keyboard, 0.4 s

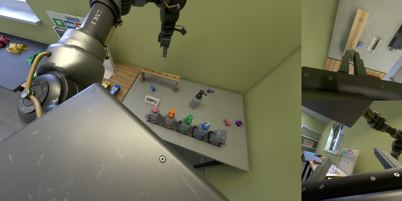R -54 445 123, -53 -50 68, 83 -47 29, 110. L 88 424 627, 1 100 0, -25 0 -97, 12. Base. Head 43 56. Camera 708, 0 83 55, 100 0 0

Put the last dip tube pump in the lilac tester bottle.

L> d3 s1 x2 B 26 -2 -10.0
